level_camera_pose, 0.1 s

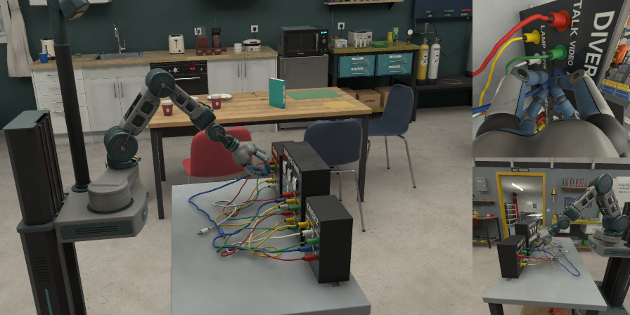R 99 714 1785, 76 64 9, 54 -54 -65, 11, tips 0 -22 157, 9 0 152, 0 9 152, -20 0 157. Base. Camera 862, -1 35 94, 100 3 0
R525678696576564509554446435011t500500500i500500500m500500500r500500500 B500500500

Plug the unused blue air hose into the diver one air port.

R528679696578562507550445433000t500530481i471500476m500471477r542500468
